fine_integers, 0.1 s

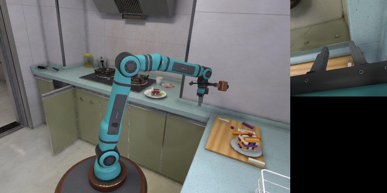R 550 -473 500, 0 -8 -100, 100 -4 0, 47. Base. Camera -697 -561 1030, 85 36 -39, 41 -91 6
55046,-47292,49991,22305,21363,-850,4736,0,0,0

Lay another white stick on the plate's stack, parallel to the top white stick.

55195,-56408,48698,23323,20644,-422,4586,-7,4,0
